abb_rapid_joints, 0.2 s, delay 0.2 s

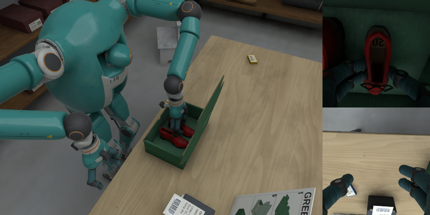R joints 41 108 -35 125 97 -68 -58, 363 -397 969, 16 1 -99, -9 100 0, 72, tips 0 -45 146, 12 43 147, -12 43 147. L joints 107 26 -106 92 83 -57 1, 461 -23 830, 20 -1 -98, 2 100 0, 29, tips 0 24 145, 12 -21 145, -12 -23 146. Torso joints 472. Base. Camera 683 -615 1674, -32 58 -75, 89 46 -1
T_ROB_R: MoveAbsJ [41.3,108.2,-34.6,125.3,97.1,-68.4,-57.5], vmax, fine, tool0;
T_ROB_R: g_MoveTo 71.5;
T_ROB_R: Set_thumb [0.0,-45.2,145.6];
T_ROB_R: Set_index [11.5,43.4,146.6];
T_ROB_R: Set_middle [-11.5,43.4,146.6];
T_ROB_L: MoveAbsJ [106.6,25.7,-106.0,92.4,83.3,-57.2,1.2], vmax, fine, tool0;
T_ROB_L: g_MoveTo 28.8;
T_ROB_L: Set_thumb [0.0,23.7,145.4];
T_ROB_L: Set_index [11.5,-21.3,145.2];
T_ROB_L: Set_middle [-11.5,-23.0,146.1];
Set_torso [472.0];
Set_base [0.0,0.0,0.0];

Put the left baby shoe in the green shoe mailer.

T_ROB_R: MoveAbsJ [41.4,108.3,-34.6,125.3,97.2,-68.3,-57.6], vmax, fine, tool0;
T_ROB_R: g_MoveTo 71.7;
T_ROB_R: Set_thumb [0.0,-45.4,145.6];
T_ROB_R: Set_index [11.5,43.7,146.6];
T_ROB_R: Set_middle [-11.5,44.5,146.6];
T_ROB_L: MoveAbsJ [106.5,25.5,-106.1,92.3,83.3,-57.3,1.2], vmax, fine, tool0;
T_ROB_L: g_MoveTo 45.0;
T_ROB_L: Set_thumb [0.0,33.3,145.5];
T_ROB_L: Set_index [11.5,-32.8,146.2];
T_ROB_L: Set_middle [-11.5,-32.1,146.2];
